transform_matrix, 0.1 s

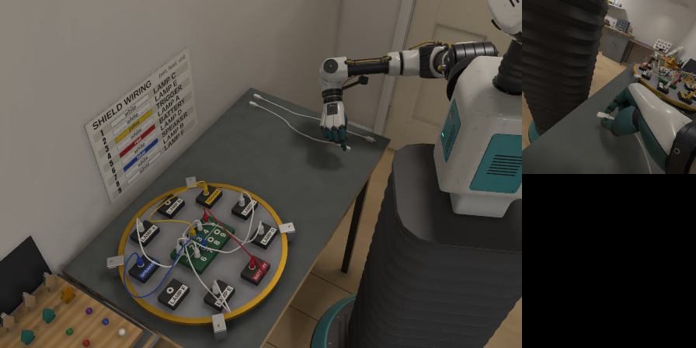R 244 -355 79, -33 27 -91, 16 96 23, 0, tips 15 36 124, 16 58 126, 7 45 62, -10 43 56, -22 42 51. Base. Camera 370 809 1142, 8 -69 -72, -99 -12 0
matrix: -0.932 0.157 -0.326 0.244 0.067 0.960 0.271 -0.355 0.355 0.231 -0.906 0.079; gripper: 0.000; thumb: 0.015 0.036 0.124; index: 0.016 0.058 0.126; middle: 0.007 0.045 0.062; ring: -0.010 0.043 0.056; little: -0.022 0.042 0.051
base: 0.000 0.000 0.000

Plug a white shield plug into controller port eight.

matrix: -0.951 0.111 -0.290 0.255 0.026 0.959 0.282 -0.344 0.309 0.261 -0.914 0.084; thumb: 0.016 0.049 0.120; index: 0.018 0.044 0.122; middle: 0.006 0.045 0.063
